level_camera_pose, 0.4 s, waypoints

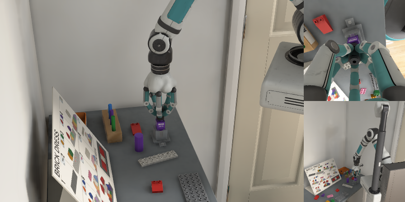R 25 800 1332, 1 100 0, 49 -1 -87, 16, tips 0 -16 146, 15 -5 146, 9 13 146, -9 13 147, -15 -5 146. Base. Camera 1669, 0 50 87, 100 0 0
R506700583501600500549499413016t500500500i500500500m500500500r500500500l500500500 B500500500

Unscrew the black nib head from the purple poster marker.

R506699583500600500593500464001t500518489i475508482m487476481r514476481l524510482
